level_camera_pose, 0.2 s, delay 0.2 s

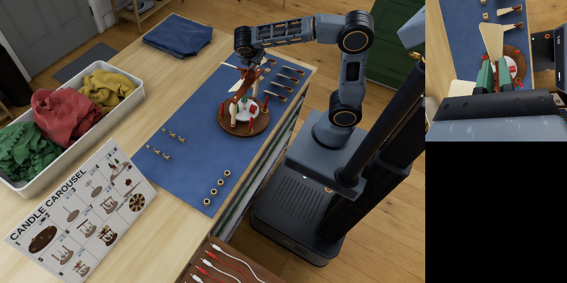R 167 761 960, 31 82 48, 84 0 -54, 13. Base. Camera 1083, 0 81 59, 100 0 0
R542690490531582548584500446013 B500500500

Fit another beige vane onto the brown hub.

R551687501524586544591496459013
